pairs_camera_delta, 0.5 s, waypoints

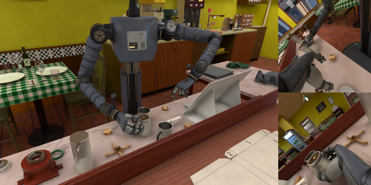R 10 163 963, 98 19 6, -3 42 -91, 57, tips 14 10 124, 20 82 126, 4 82 126, -12 79 121, -28 79 110. L 262 29 1172, -2 89 46, 94 -13 30, 78, tips 15 -1 125, 24 -94 126, 6 -93 125, -10 -40 66, -22 -39 59. Base. Camera 611, -1 -91 -42

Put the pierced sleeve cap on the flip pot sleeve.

R: position x=+0 y=+0 z=+0 grip=-15 thumb thumb_x=+2 thumb_y=+16 thumb_z=-2 index index_x=+0 index_y=-9 index_z=-1 middle middle_x=+0 middle_y=-5 middle_z=-1 ring ring_x=+0 ring_y=-2 ring_z=+0 little little_x=+0 little_y=+0 little_z=+0 | L: position x=+72 y=+13 z=+48 rotation rx=-2.7 ry=+4.0 rz=+0.1 grip=+1 thumb thumb_x=+0 thumb_y=+1 thumb_z=+0 index index_x=+0 index_y=+0 index_z=+0 middle middle_x=+0 middle_y=+0 middle_z=+0 ring ring_x=+0 ring_y=+0 ring_z=+0 little little_x=+1 little_y=+0 little_z=+0 | base forward=+0 left=+0 turn_left=+0.0
